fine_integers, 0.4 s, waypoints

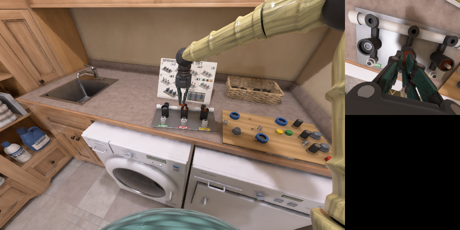R 768 10 150, -1 0 -100, -8 -100 0, 11. Base. Camera 135 8 558, 76 7 -65, 10 -100 0
76778,993,14969,31389,-1282,-112,1071,0,0,0

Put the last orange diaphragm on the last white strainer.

77917,9207,14146,31437,-503,-72,0,4,3,1
